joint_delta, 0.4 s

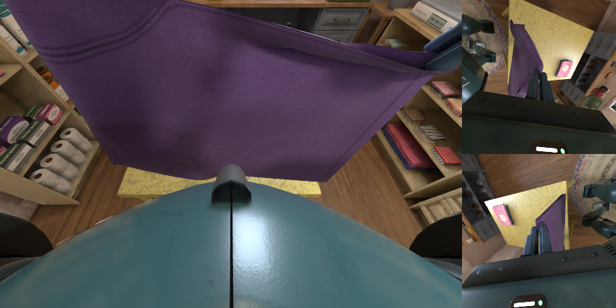R joints 148 57 -83 133 -54 102 -10, 264 -196 1206, 45 0 -89, -89 -1 -45, 5. L joints 158 38 -88 111 -48 103 -12, 267 122 1295, 44 0 -90, 90 -1 44, 4. Torso joints 366. Base. Head 0 56. Camera 101 0 1281, 56 0 -83, 0 -100 0

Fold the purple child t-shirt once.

R456508465521462469494502 L457509482531483471503502 B500500500
